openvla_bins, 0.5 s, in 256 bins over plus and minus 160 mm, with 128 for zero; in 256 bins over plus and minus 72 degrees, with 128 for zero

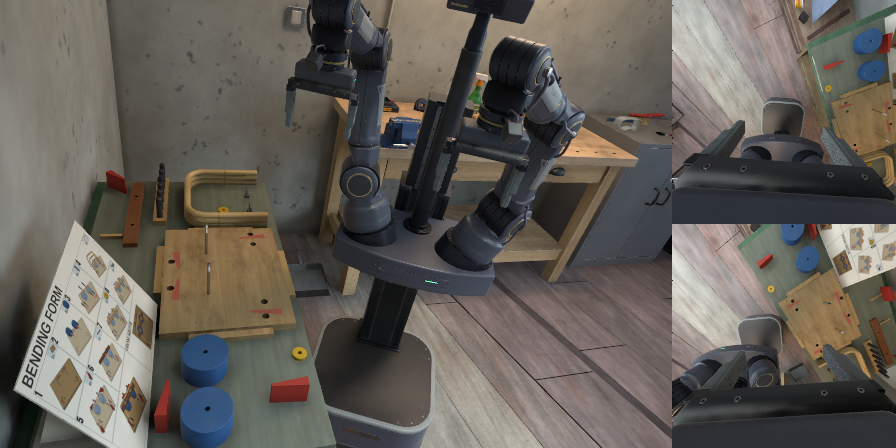R -36 -197 905, -16 83 54, -97 -24 8, 110. L 241 -58 797, -16 83 54, -97 -24 8, 110. Base. Camera 1601, 16 -83 -54

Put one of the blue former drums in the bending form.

128 128 128 128 128 128 255 128 128 128 128 128 128 255 148 106 150
